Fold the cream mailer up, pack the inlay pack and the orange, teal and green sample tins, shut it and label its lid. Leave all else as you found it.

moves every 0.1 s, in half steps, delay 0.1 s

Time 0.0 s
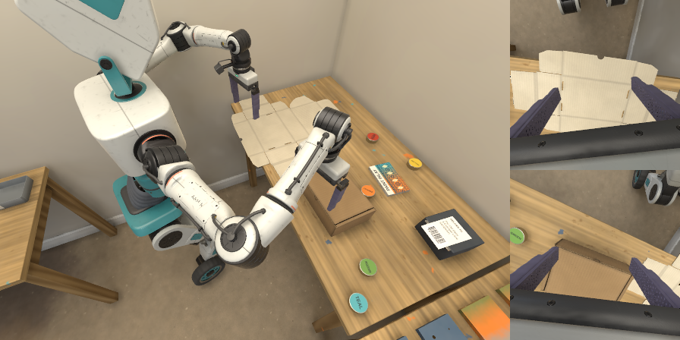C552 R535653345500600500440500580128e487607291 L481654447500600500440500580128e421599491

hold
B499500496
B496500487
B492500474
R499500498 B488500462
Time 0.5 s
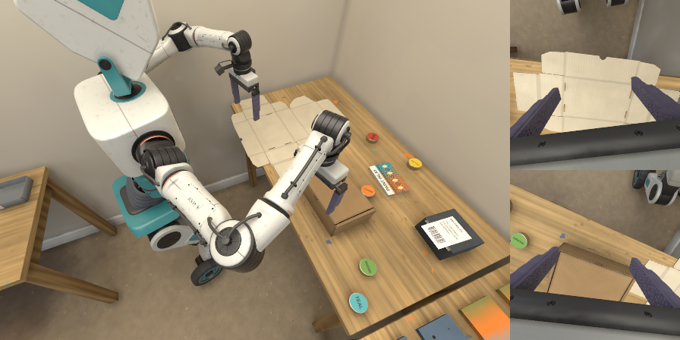C552 R533653340500600500442500582128e485607289 L482655444500600500442500582128e422599490

R499500496 B484501451
L500500498 B481501442
B480501435
R498500498 L500500498 B478501430
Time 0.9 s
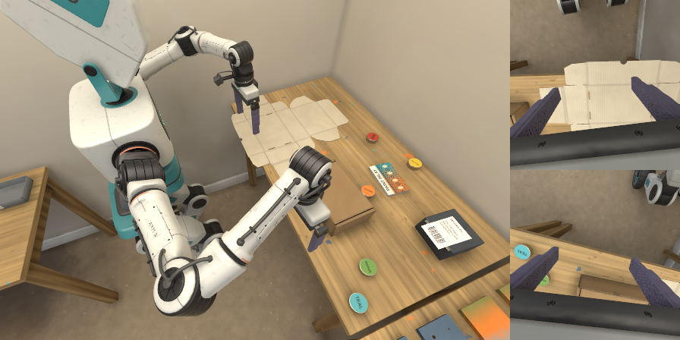C552 R514653309500600500459500591128e456608267 L483655421500600500459500591128e434599477

L500500498 B477502427
B477502426
B478502428
B479501432
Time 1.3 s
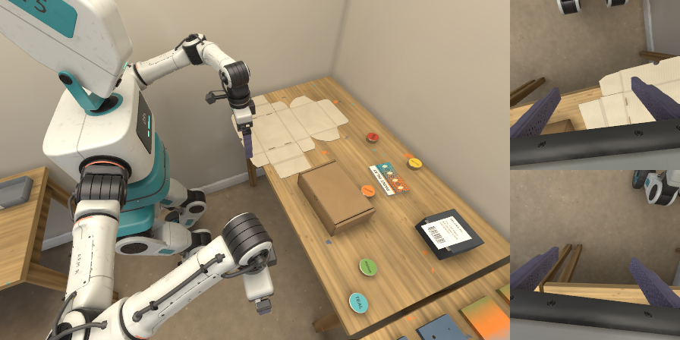C552 R484653278500600500480500598128e417608249 L479655393500600500480500598128e444599458

B481501439
B483501447
B487501457
R503500503 L501500502 B491500469
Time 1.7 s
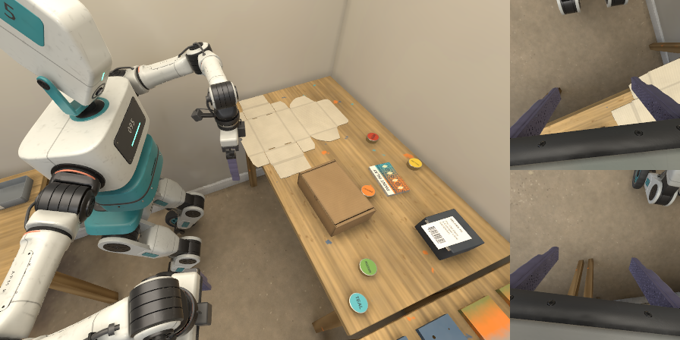C552 R457653259501600500497500600128e387608242 L472654374500600500497500600128e449599444

B494500481
L503500503 B498500492
R501500502 L501500504 B505500493
R503500501 B515500484
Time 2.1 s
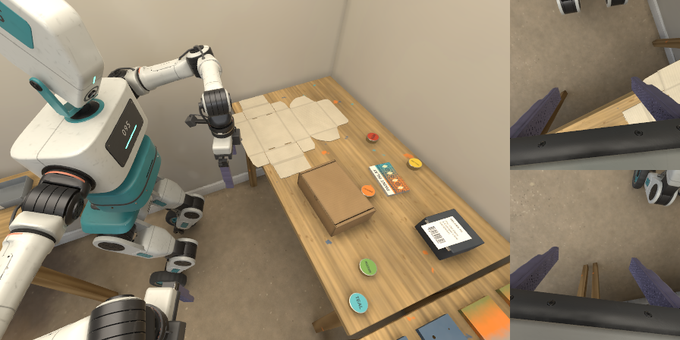C552 R452653256501600500501500600128e381608242 L471654370500600500501500600128e451599441

B524499471
R501502497 L501502497 B533499460
B540498451
R500500500 L501502497 B547498442
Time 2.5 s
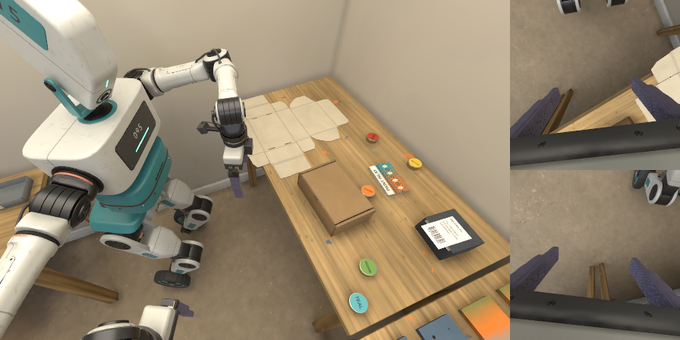C552 R451653245500600500513500599128e379608239 L483654356500600500513500599128e471599429

R499502498 B553497435
R499502498 B557496430
B560496426
B562496424
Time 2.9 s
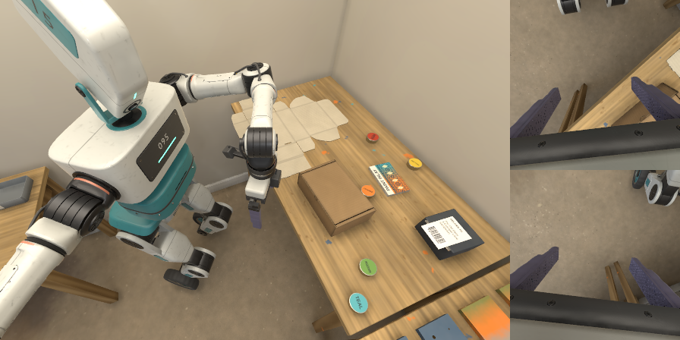C552 R445653226500600500534500594128e373608236 L501655327500600500534500594128e504599401

B562495424
B560495426
L499498499 B558496429
B554497434
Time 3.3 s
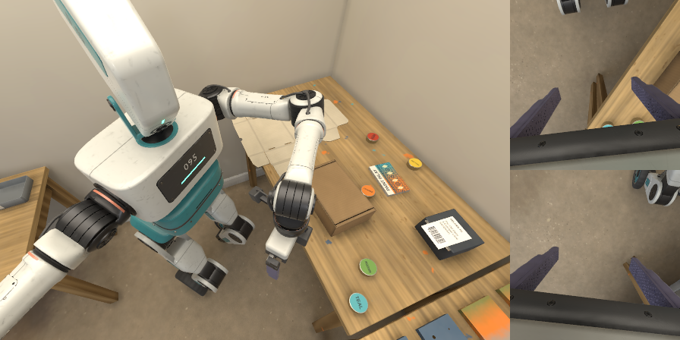C552 R436653210500600500552500585128e369608234 L511655297500600500552500585128e527599374

B548497441
B541498449
B534499458
B525499469
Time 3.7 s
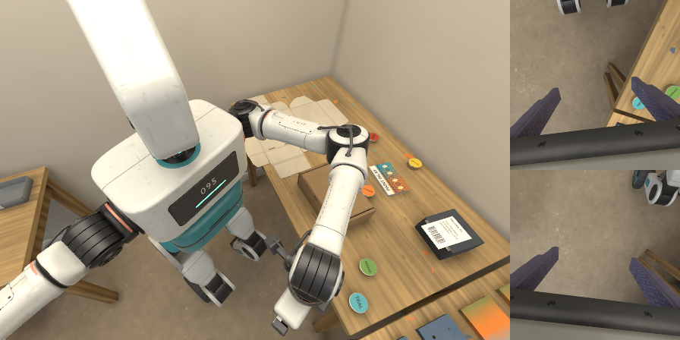C552 R425653196500600500567500574128e363608233 L515654268500600500567500574128e547599335

R502498501 L501500503 B516500480
B507500491
R502498501 B502500501
B500500509
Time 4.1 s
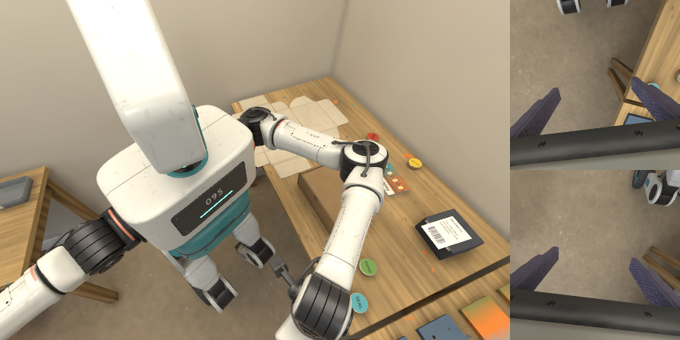C552 R423653194500600500570500572128e362607233 L516654263500600500570500571128e550599328

B501500516
B503500523
R502500501 L502500501 B504500530
B504500537
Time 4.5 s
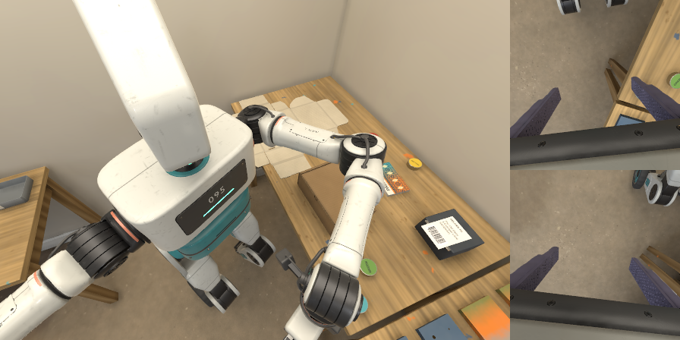C552 R434653192500600500565500576128e371607227 L522654267500600500565500576128e552599335

R502500501 L502500501 B505500543
B506501549
B506501554
B506500560
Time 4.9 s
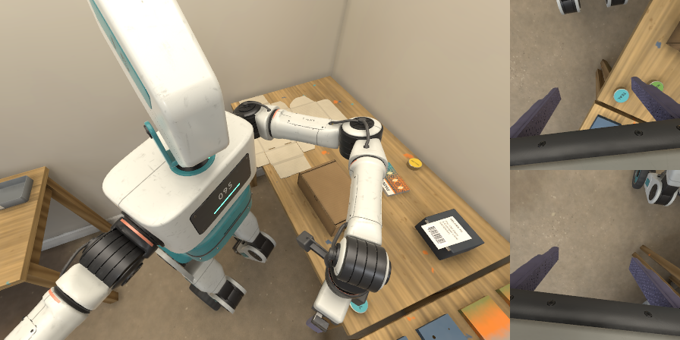C552 R459653191500600500553500585128e391607216 L535655279500600500553500585128e554599351

R500500500 B506500565
L500500500 B507500568
R503500500 B508501572
L501500501 B508501575
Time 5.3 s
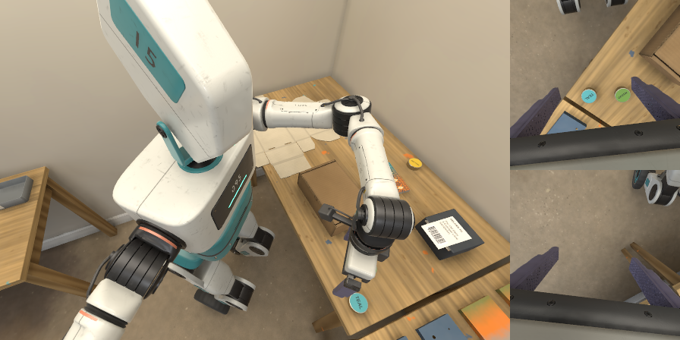C552 R494653196500600500534500594128e422607206 L549654297500600500534500594128e553599372

B508501578
B508500580
B508500581
B509501581
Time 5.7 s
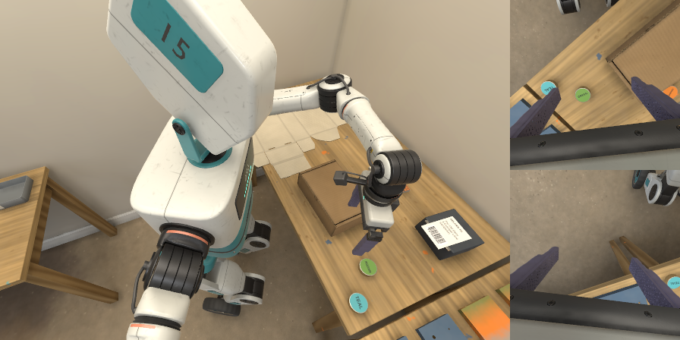C552 R532653211500600500509500600128e460607203 L561655323500600500509500600128e546599396

B509501581
B508501581
B508500580
B508500578
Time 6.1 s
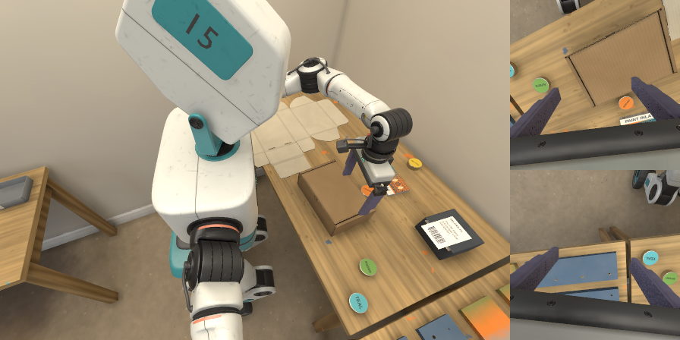C552 R566653235500600500484500599128e499607209 L565654351500600500484500599128e533599418

R500500500 B508501575
B508501572
B507500568
B507500564
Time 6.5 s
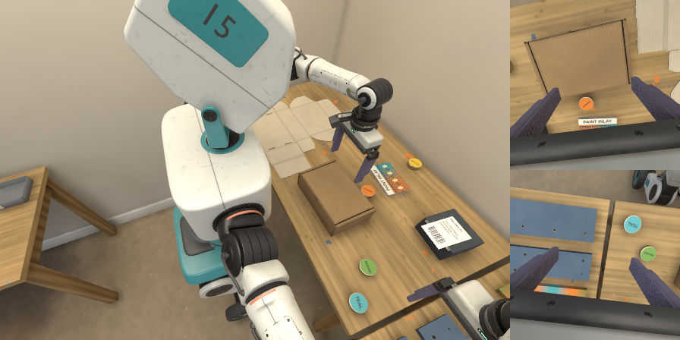C552 R588653260500600500465500594128e523607220 L564655374500600500465500594128e521599431

B506500559
B506500554
B505501548
R498500498 L500500498 B504501542
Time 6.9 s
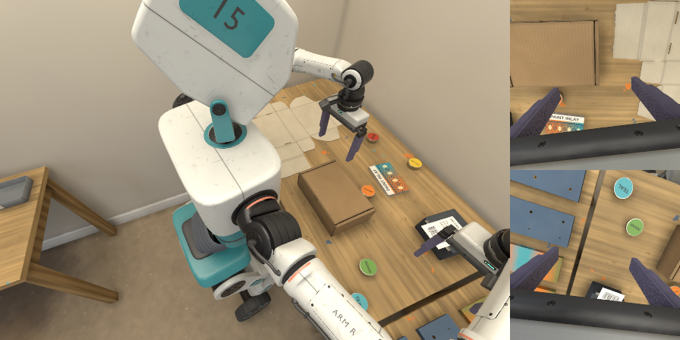C552 R604653288500600500447500585128e552607238 L559655395500600500447500585128e503599444

B504500536
B503500530
L501500498 B502500523
B502500516
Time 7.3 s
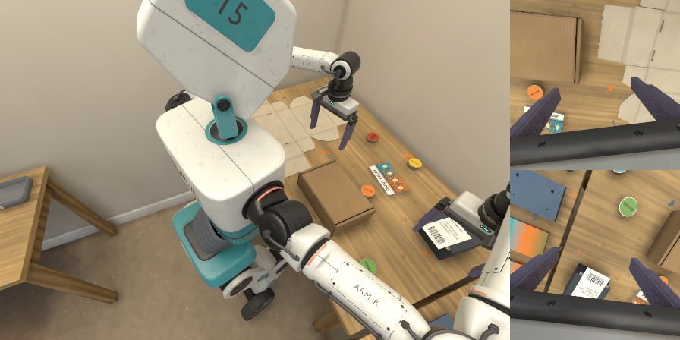C552 R609653302500600500440500580128e561607246 L555655404500600500440500580128e496599447

R499500497 B501500508
hold
L501500498
hold
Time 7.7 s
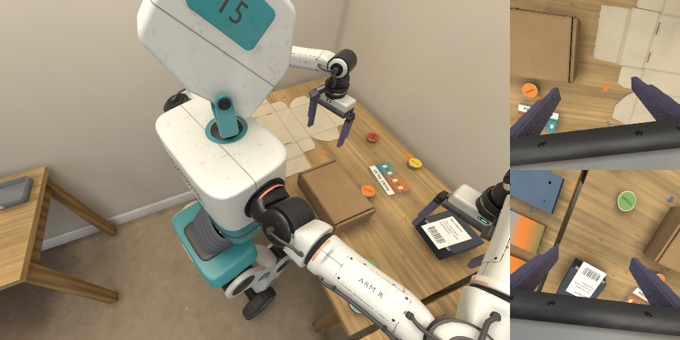C552 R610653305500600500438500579128e564608249 L554654406500600500438500579128e493599448

hold
E501500
E515501
E542503
E576505
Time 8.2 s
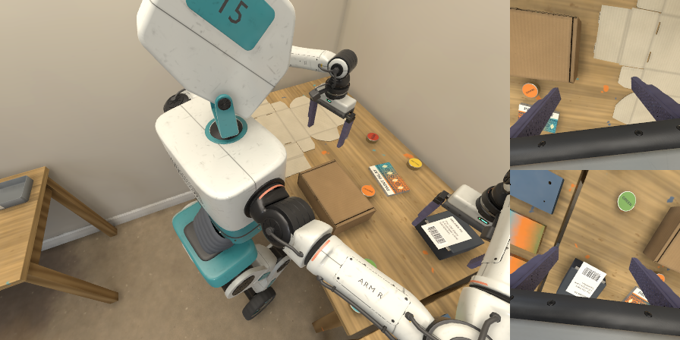C552 R610653305500600500438500579128e564608249 L554655406500600500438500579128e493599448

E606507
E626509
E632509
E623508
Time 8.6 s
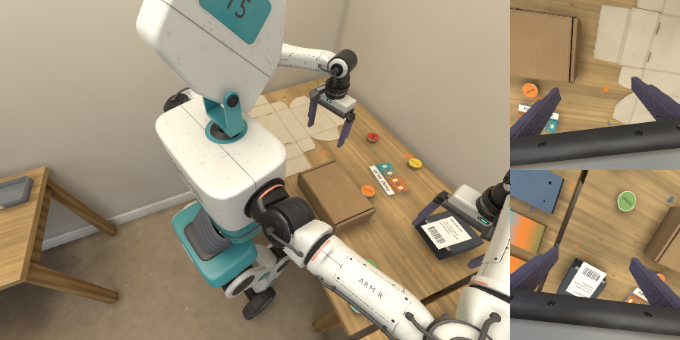C552 R610653305500600500438500579128e564608249 L554655406500600500438500579128e493599448

E599507
E564504
hold
hold
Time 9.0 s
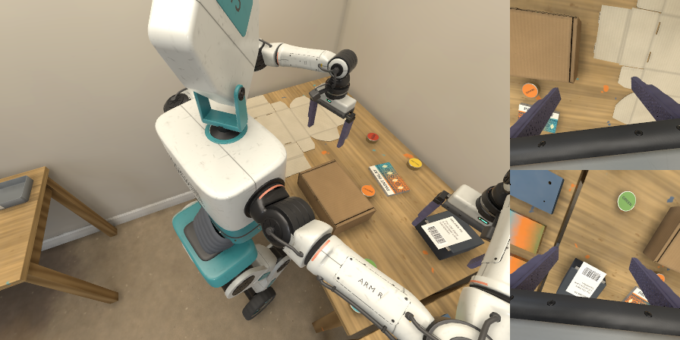C552 R610653305500600500438500579128e564608249 L554655406500600500438500579128e493599448

hold
hold
hold
hold
R492508534501502497486 L497508537495476497485
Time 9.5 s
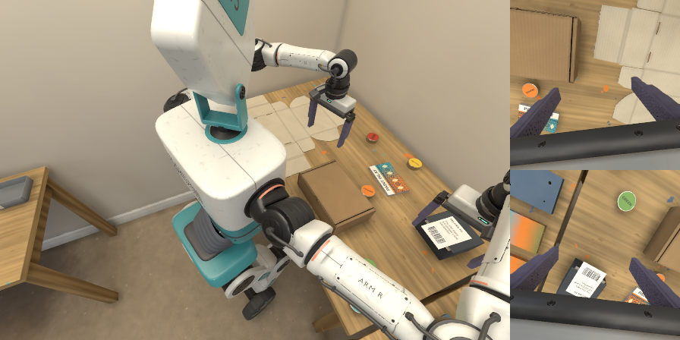C552 R610653305500600500438500579128e564608249 L554655406500600500438500579128e493599448

R484516573503506495469e517484520 L495518575489452493467
R477520598502506493500e528482533 L493524597487440492500
R476524607504506492460e531472543 L493524597487436492462
R476526609506508492476e532462553 L493522597487434492500
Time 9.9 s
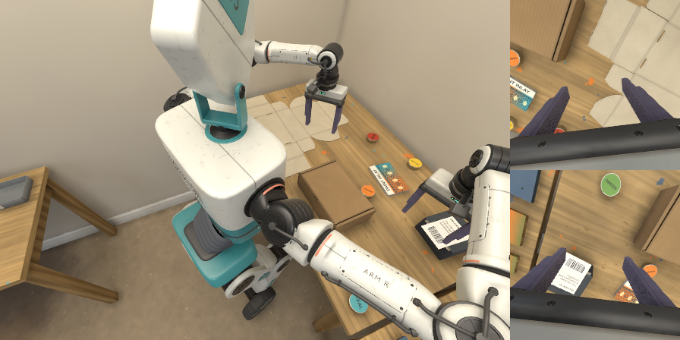C552 R606658324505600501442502581084e569602257 L553659425508599492411510545078e480604461

R475524611505508490476e529454558 L495524601486434490482
R475524611505508490500 L495524601486436490500
R475524611506508492482 L494524599487436492483
R475524611506506492500 L494522599487436492500
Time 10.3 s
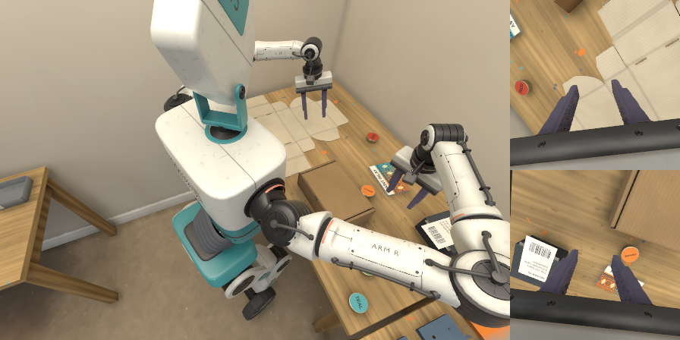C552 R600663349512599503447504585042e577593273 L552664447520597488402519495042e466609470

R477524610506506492483 L494522599487436492482
R477524610508508491500e517472599 L495522601489434491500
R477522610508508491483e509472606 L495524601489434491484
R477522610505508490500 L494524599486436490500
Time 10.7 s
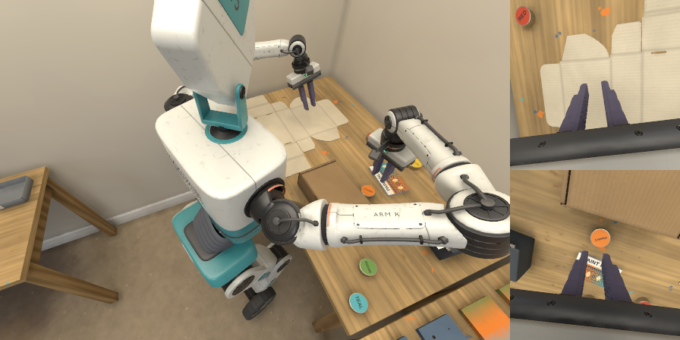C552 R595668370518598506451504587015e580588290 L551669466530595491415522452014e457613474

R478524612505508490494 L494524599486436490494
R478524612506506492500 L494522599489436491500
R479524610506506492500 L494524599489436491500
R479522610505508490500e474506609 L495524601489434491500
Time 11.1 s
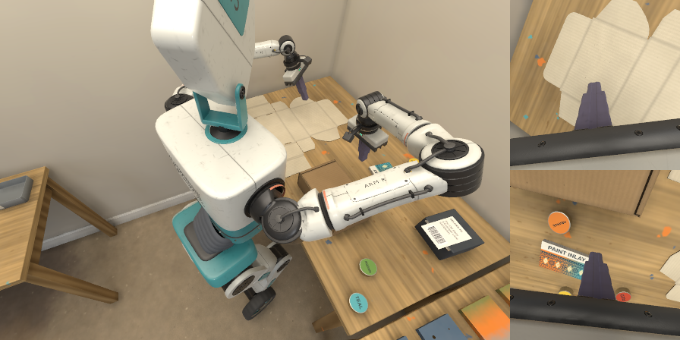C552 R589675398525597507457504590000e580588321 L549675491540592500456519412000e449618476

R479522610505508490500e466512610 L494524599487434492500
R479522610505506490500e460522605 L492522599486436490500
R479526610507506489500e455530601 L494522599488436489500
R479530605507508489500e449540596 L495526594489434491500
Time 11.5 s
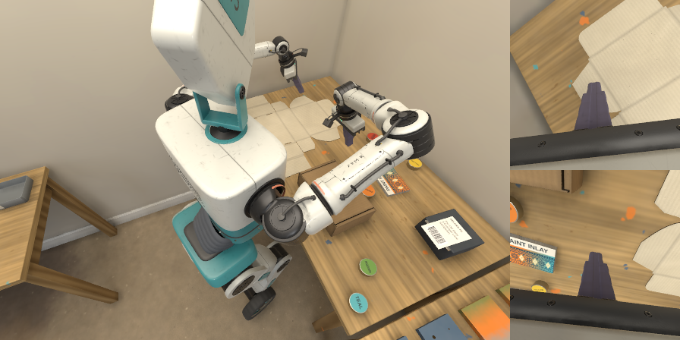C552 R583680422532594509462504593000e571592346 L548680514544589511506509401000e449620476

R482540594505506490500e446548587 L495534583489438493500
R491556562e463552560 L497556556494462496500
R500566525e485546530 L500572525499488498500
R506558504e495530512 L502562508
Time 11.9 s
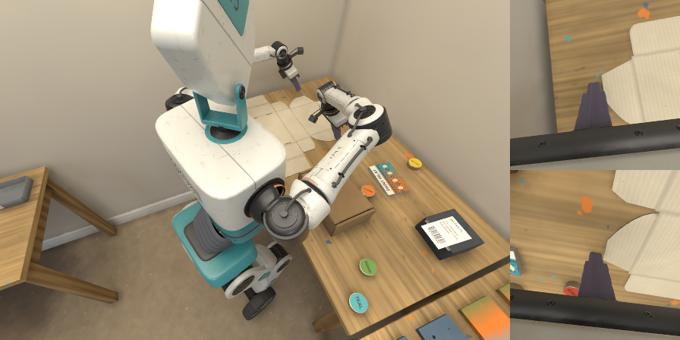C552 R580692436536593509465504594000e563604360 L547692527543588519535503407000e455625474

R504540501502500499500e499520504 L501544502502500499500
R503520501e501512502 L500522500
Re502508499
R502510499500500500500
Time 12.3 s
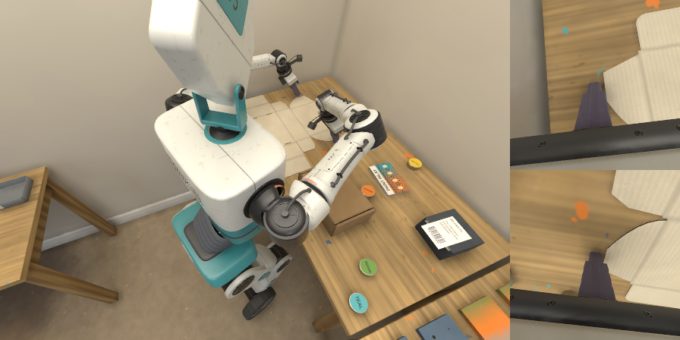C552 R580697436536593510466503594000e563606360 L547696527544588520536503407000e455628473

hold
hold
R499508509 L504510486
R496504514 L509506476
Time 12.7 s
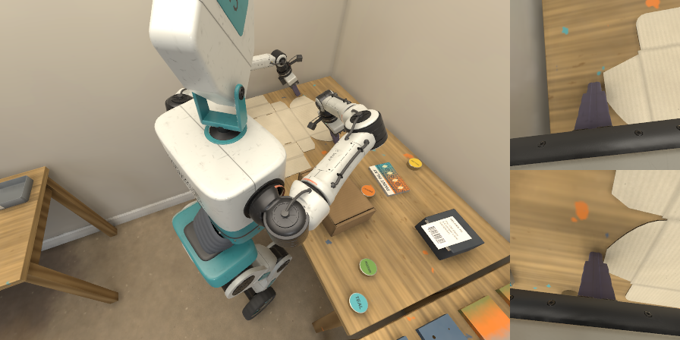C552 R580697436537593510466504594000e562606361 L547696527543588521536504407000e455627474

R494504514 L509504476
L506498486
L503488491496502499500
L505476490493504498500
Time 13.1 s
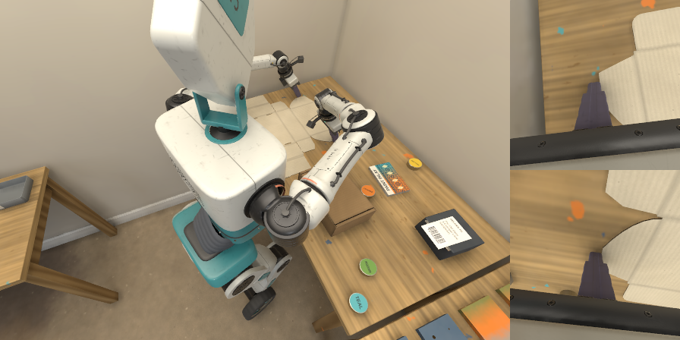C552 R580697438537593509466504594000e561607362 L548695524543588520536504407000e454627474

L509464482
L513454475493502498500
L519450460
L524454444493504498500
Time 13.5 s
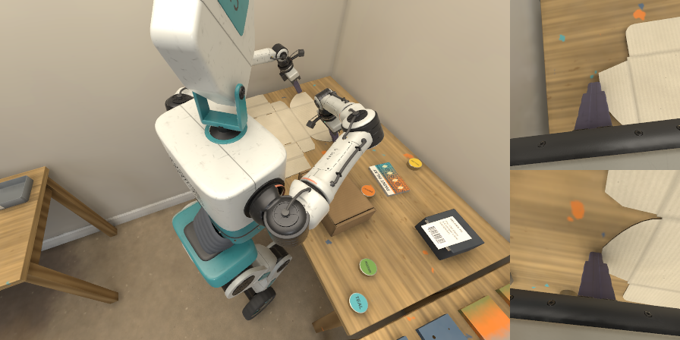C552 R580697438537593509466504594000e561607362 L549686521544588517536501407000e453623475

L528472430484506495500
L531496421474508492500
L528522426472510490500
L525536435472510490500
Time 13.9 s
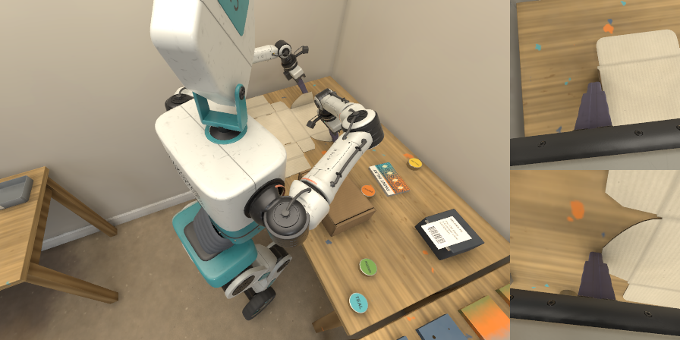C552 R580697438537593509466504594000e561607362 L554682508548587505532488406000e452622475

L518550452474508490500
L512554465478506490500
L507550477486504496500
L504538486493502498500
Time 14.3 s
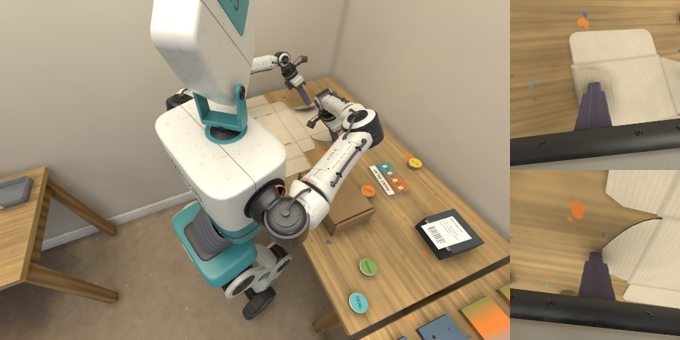C552 R580697438537593509466504594000e561607362 L558692498554583487526469409000e454630474

R497504511 L502520493497502499500
R495504516 L502516493
R494500519
R495496516 L502516493
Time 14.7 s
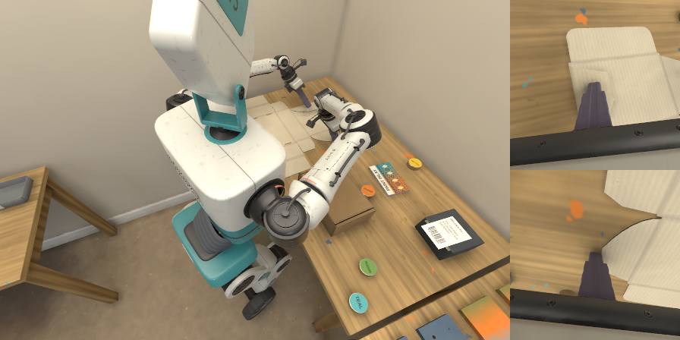C552 R580697438537593508466505594000e560608363 L558694498555582486525468409000e454632473

R494486514505498503500
R493474517507498502500
R490460522508498504500
R486452530508498504500
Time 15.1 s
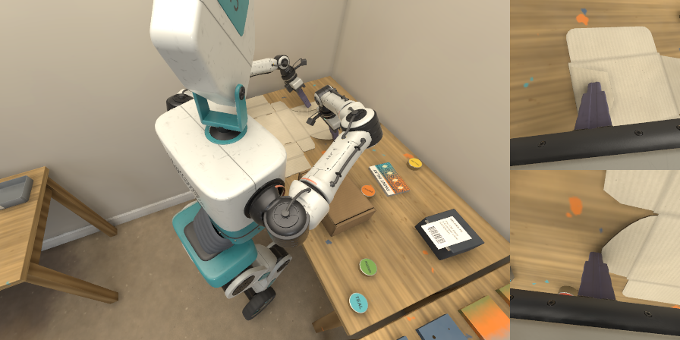C552 R579692439536593510466503594000e561605362 L558694498555582487525468409000e454632473

R483450543509498503500
R479454557509496503500e474488517
R473474572517494507500e475496519
R469498579524494509500
